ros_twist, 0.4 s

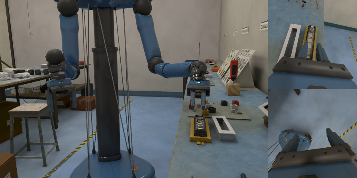R 463 -254 68, 21 9 -97, 42 -91 1, 94. L 667 283 82, 71 -38 -59, -46 -89 1, 31. Base. Camera 1495 -169 330, -96 22 -19, 23 97 -2

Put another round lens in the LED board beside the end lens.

right_twist: {linear: {x: 0.000, y: 0.000, z: 0.000}, angular: {x: 0.00, y: 0.00, z: 0.00}}
right_gripper: {position: 0.094}
left_twist: {linear: {x: -0.217, y: 0.092, z: 0.002}, angular: {x: 0.03, y: 0.03, z: 0.00}}
left_gripper: {position: 0.031}
cmd_vel: {linear: {x: 0.000, y: 0.000}, angular: {z: 0.000}}
